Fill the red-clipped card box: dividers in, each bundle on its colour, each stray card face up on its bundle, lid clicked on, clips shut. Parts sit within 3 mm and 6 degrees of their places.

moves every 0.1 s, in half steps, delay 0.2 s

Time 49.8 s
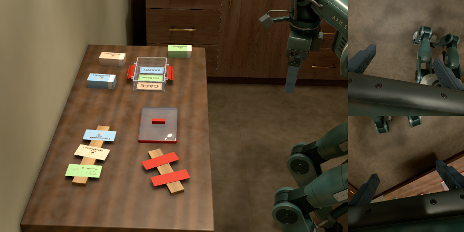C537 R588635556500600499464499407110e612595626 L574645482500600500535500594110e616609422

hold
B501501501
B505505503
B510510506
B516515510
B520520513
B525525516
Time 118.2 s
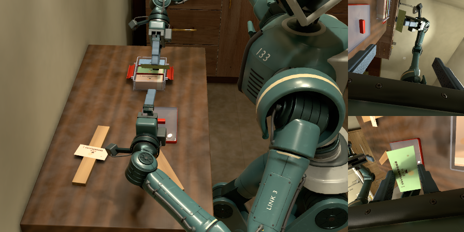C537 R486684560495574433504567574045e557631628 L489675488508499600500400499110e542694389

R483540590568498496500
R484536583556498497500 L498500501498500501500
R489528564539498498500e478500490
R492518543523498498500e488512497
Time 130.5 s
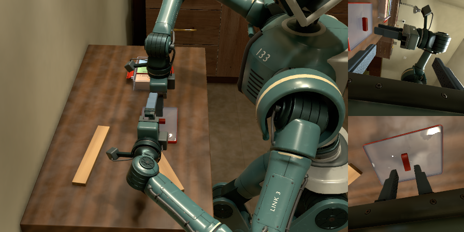C537 R491699521500600500502500600032e512619589 L490676486508500600500400500110e544693387

R495534502501500502500
R495542502
R496536502
R500528500
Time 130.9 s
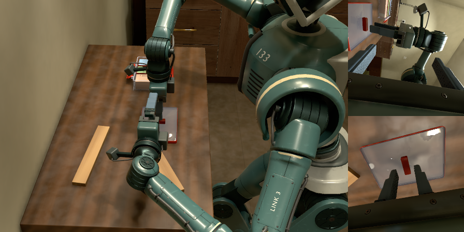C537 R490704521499600500502500600032e512621589 L490676486508500600500400500110e544693387

R500520500
R500512500
hold
hold
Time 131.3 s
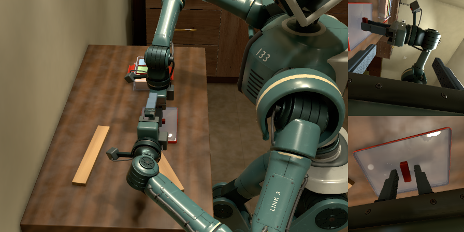C537 R490709521499600500502500600032e510624588 L490676486508500600500400500110e544693387

hold
R500498500498500501477
hold
R500500500
hold
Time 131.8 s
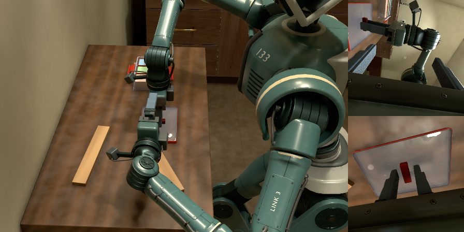C537 R490710521499600500502500600026e510624588 L490676486508500600500400500110e544693387

hold
hold
R500500500502500499496
R500500500502500499504
hold
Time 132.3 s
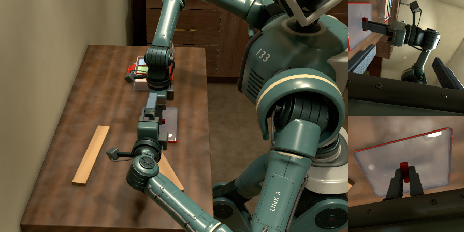C537 R490709521499600500502500600013e510624588 L490676486508500600500400500110e544693387

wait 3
R500480509
R497456523
R491436550
R486432578
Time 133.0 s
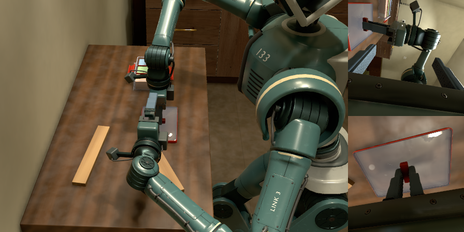C537 R490708522499600500502500600013e511623588 L490676486508500600500400500110e544693387

R484450603e565482583
R482474619e570498585
R480492624500500500500e572512580
R477498626e571520572
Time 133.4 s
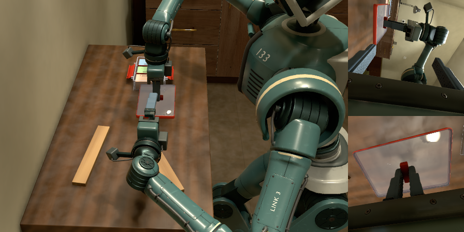C537 R488695537499600500502500600013e521618602 L490676486508500600500400500110e544693387

R477502626500502500500e568522560
R478502623e564522551
R482502617e554522539
R482504604e543518529
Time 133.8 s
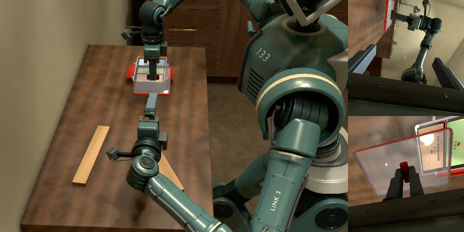C537 R484694564499600500503500600013e536622616 L490676486508500600500400500110e544693387

R486510578e530514519
R491514550
R495510524
hold
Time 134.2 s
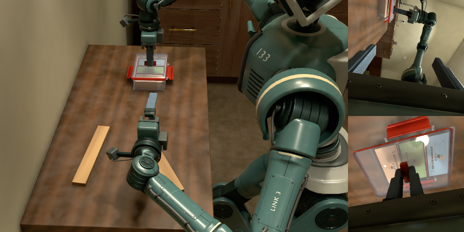C537 R481696586500600500503500600013e546626623 L490676486508500600500400500110e544693387

hold
hold
R501502497
R504506498498502501500
R504508498
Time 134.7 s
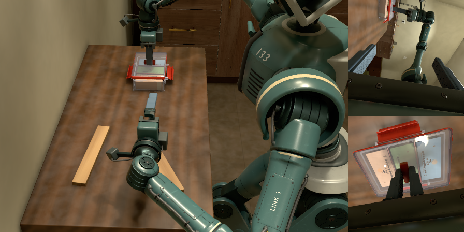C537 R481697589500600501503500600013e547627623 L490676486508500600500400500110e544693387

R502508499
R500508500
R500510500
R500510500
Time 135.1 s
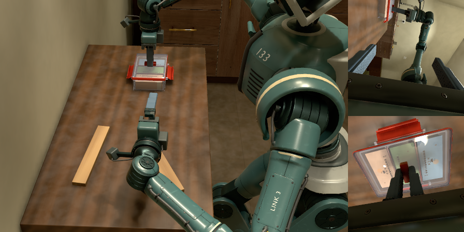C537 R481698589499600500504500600013e547628624 L490676486508500600500400500110e544693387

R500510500
hold
hold
R500502500
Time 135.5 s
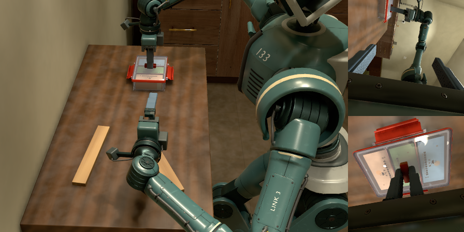C537 R481700589499600500504500600013e547628624 L490676486508500600500400500110e544693387

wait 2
R500506500
R500514500
R500520500
R500524500
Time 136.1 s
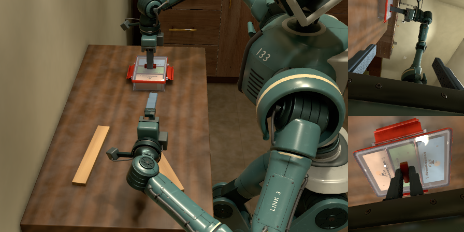C537 R481701589499600500504500600013e546628624 L490675486508500600500400500110e544693387

R500530500
R500532500
R500532500
hold
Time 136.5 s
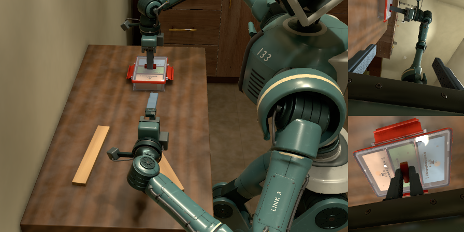C537 R481701589499600500504500600013e546629623 L490675486508500600500400500110e544693387

hold
R500516500
R500502500499500498517
R500498500
hold
R500496500498500501500
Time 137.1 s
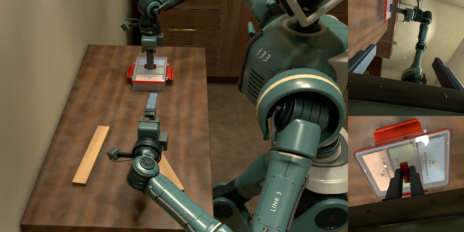C537 R481701589499600501504500600019e546629624 L490676486508500600500400500110e544693387

R500498500
hold
hold
hold
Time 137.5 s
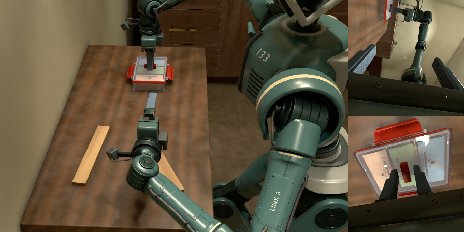C537 R481701589500600500504500600030e547629624 L490675486508500600500400500110e544693387

hold
R494488501500506500540
R489478500499518498540
R485480500501548497540e487484490
R487492501502578495540e484486489
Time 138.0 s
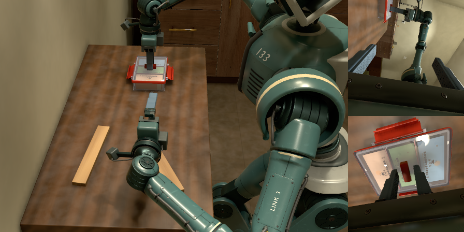C537 R481700589500600500506500600031e547628624 L490676486508500600500400500110e544693387

R487498501504598494540e482488488
R489500500504602494540e482490488
R487500501505604496540e482494488
R487500501505600496534e484490488
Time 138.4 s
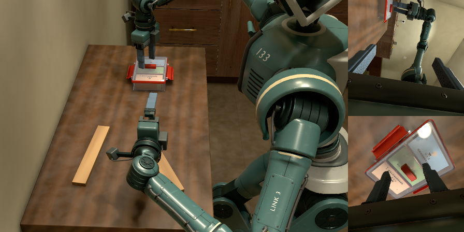C537 R478697589502600500552499585067e543626622 L490675486508500600500400500110e544693387

R487502501505594496500e483502490
R487502501505582496500e487512495
R492504501505562496500
R494502501504542498500
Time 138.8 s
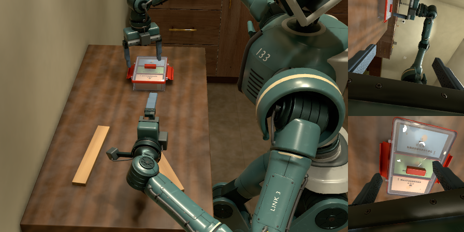C537 R475697589505600501595495530103e540625619 L490676486508500600500400500110e544693387

R496500500502522499500
hold
R500500500
hold
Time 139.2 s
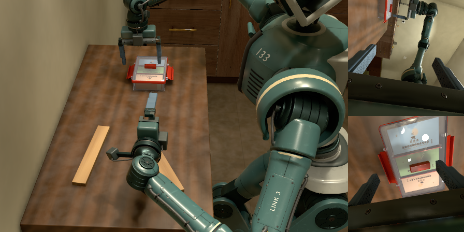C537 R474697589507600501600493496110e538626619 L490676486508500600500400500110e544693387

R500502500
R499512498
R498524496500498496500
R497526497499498487500
R496522500500500480500
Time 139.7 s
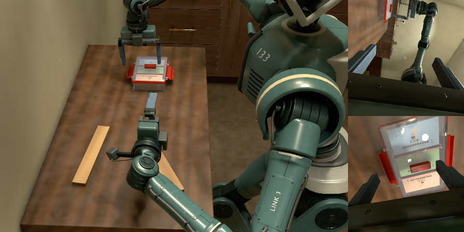C537 R474698589507600501600493496110e538626618 L490676486508500600500400500110e544693387

R496518502500500476500
R500516500501500471500
R502512499500500474500
R502510499499500478500
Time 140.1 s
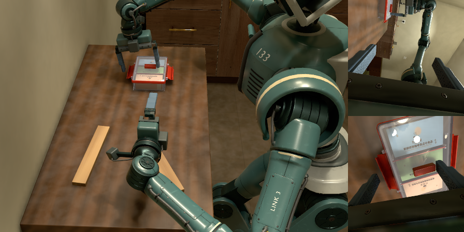C537 R473703589520598500598480497110e531628614 L490676486508500600500400500110e544693387

hold
R500502500501500497500
hold
R500500500500500500495
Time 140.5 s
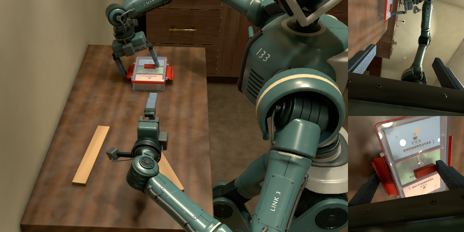C537 R474705589535594500594465497110e524631609 L490676486508500600500400500110e544693387

hold
hold
hold
R500500500500500504500
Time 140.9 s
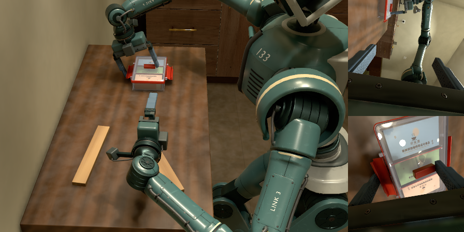C537 R474705589535594500594465497106e524631609 L490676486508500600500400500110e544693387

R498496501501500513500
R498492501501500517500
R500492500500500520500
R500492500500500520494
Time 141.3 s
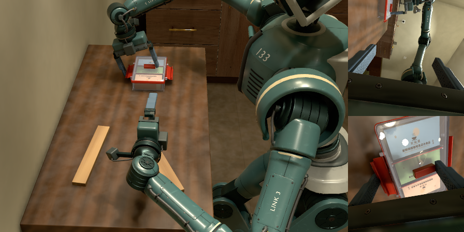C537 R474704589530595500595470497107e526630610 L490676486508500600500400500110e544693387

R502492499499500518500
R506492499499500518488
R508494499500500515500
R509496500500500515494
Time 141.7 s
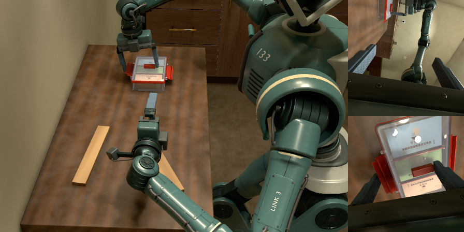C537 R474702589516599501599484497098e532628615 L490676486508500600500400500110e544693387

R511496500499500513500
R511496500500500511486
hold
R502498499499500503500
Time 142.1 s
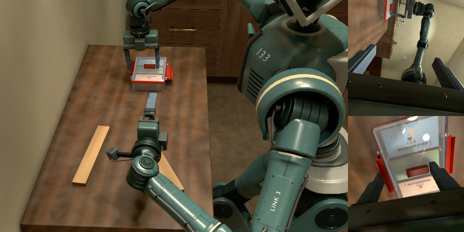C537 R476701589505600501600495497084e539628619 L490676486508500600500400500110e544693387

hold
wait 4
R500500500500500500510
hold
hold
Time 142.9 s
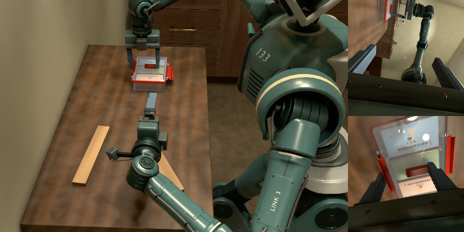C537 R476701589503600501600497497080e541628620 L490676486508500600500400500110e544693387

hold
R500498500500500500520
R502486499499500503500e504488500
R506470499
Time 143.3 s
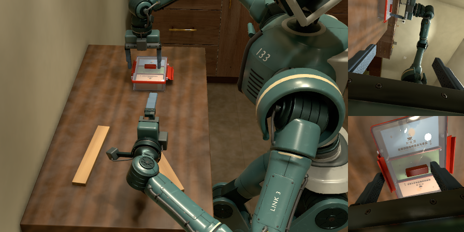C537 R476701589503600501600497497090e540628620 L490676486508500600500400500110e544693387

R530474500500500509500
R554490498499500513500
R560502498499500513500
R547504497500500509500
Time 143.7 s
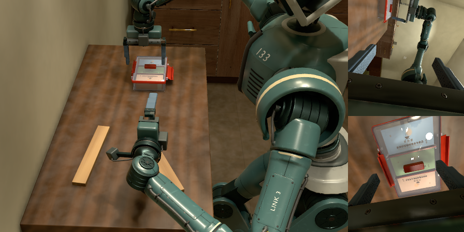C537 R479697589500600501600500497110e544626622 L489676486508500600500400500110e544693387

R525504498500500504500
hold
hold
hold
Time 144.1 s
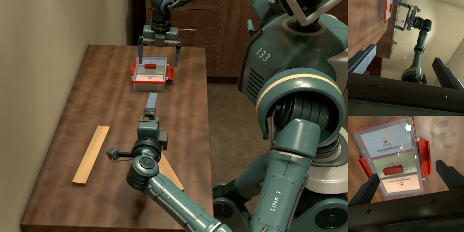C537 R488697588492600501600508497110e556629627 L490676486508500600500400500110e544693387

R501512502501500502500
R500524504502500504500e507518506
R502528505503500512500
R503524501500500520500
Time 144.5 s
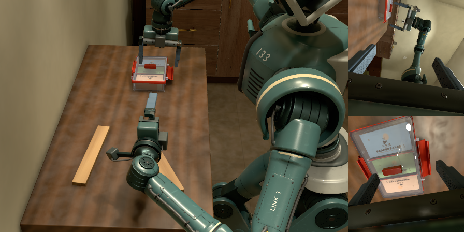C537 R488698588492600501600508497110e556630627 L490676486508500600500400500110e544693387

R504518498500500526500
R499514498499500527500
R497510499500500526500
R496508500501500522500
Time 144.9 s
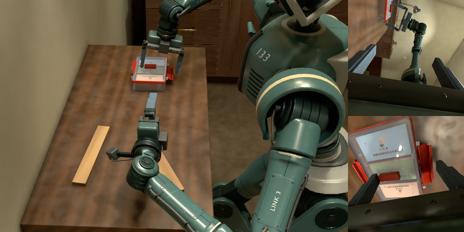C537 R489703589480598502598520497110e561635629 L490676486508500600500400500110e544693387

R497506499499500513500
hold
hold
R500500500500500500494
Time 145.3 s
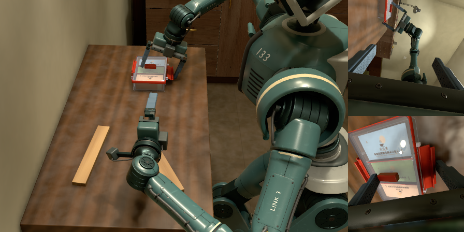C537 R488705589465594503594535497110e567638631 L490676486508500600500400500110e544693387

hold
hold
hold
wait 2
R500500500501500497500
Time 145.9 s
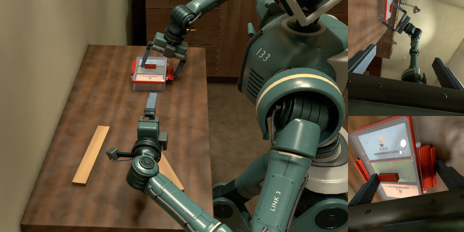C537 R488705589464593502593536497107e568638631 L490676486508500600500400500110e544693387

R503496501500500491500
R503492501500500485500
R501492502500500480500
R501490502500500480493
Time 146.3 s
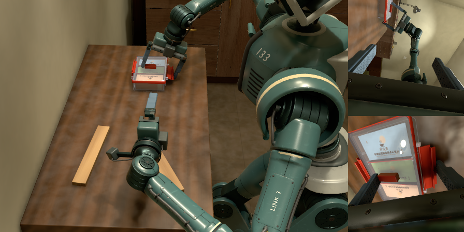C537 R488705589466594503594534497107e567637631 L490676486508500600500400500110e544693387

R499492503500500480500
R496492502501500482488
R492496501502500484500
R492498501500500485494
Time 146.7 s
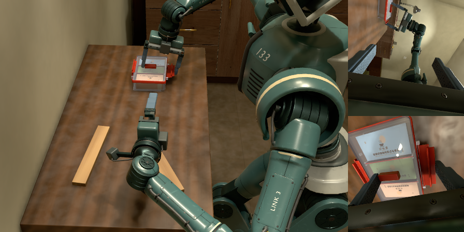C537 R489703589481598502598519497103e561635629 L490675486508500600500400500110e544693387

R491494500500500485500
R489494500501502487486
R491496500500500491500
hold
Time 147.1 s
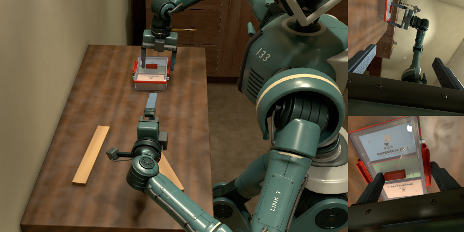C537 R487702589493600502600507497088e554632627 L490676486508500600500400500110e544693387

hold
R500500500
hold
hold
hold
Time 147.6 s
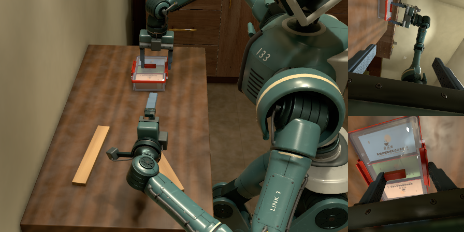C537 R486701589497600502600504497080e552631626 L490676486508500600500400500110e544693387

hold
R500500500500500500510
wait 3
R500492500500500500520
R500474500e501484497
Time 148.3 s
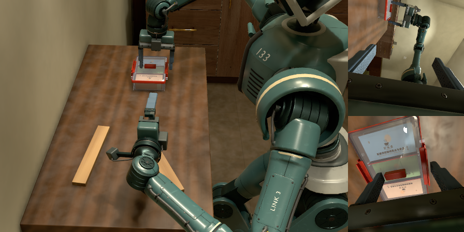C537 R486701589496600502600504497090e552631626 L490676486508500600500400500110e544693387

R499448503499500498500e506480499
R496420511e508478499
R494406522500500496500
R492408532
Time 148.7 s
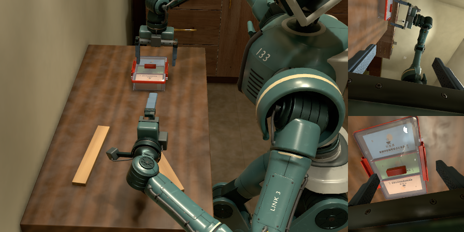C537 R486696589497600502600503497110e552629626 L490676486508500600500400500110e544693387

R491422534500500496500
R493444529
R494466520
R498486510
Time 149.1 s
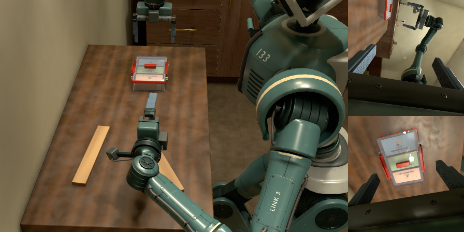C537 R485677595499600501600501496110e554625626 L490676486508500600500400500110e544693387

R499496503
hold
hold
hold
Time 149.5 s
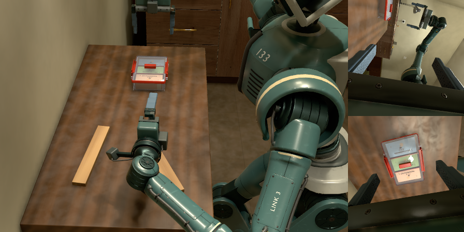C537 R484672597500600501600500496110e554624626 L490676486508500600500400500110e544693387

hold
hold
hold
hold
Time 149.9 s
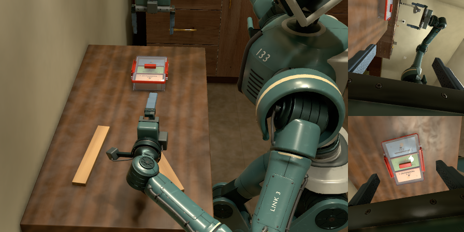C537 R484672597500600501600500496110e554624626 L490676486508500600500400500110e544693387

hold
hold
hold
hold
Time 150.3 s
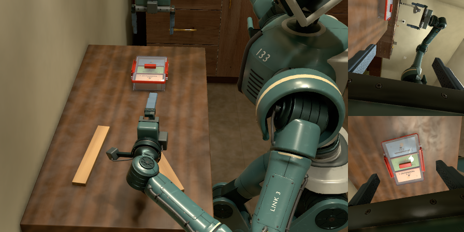C537 R484672597500600501600500496110e554624626 L490676486508500600500400500110e544693387

done
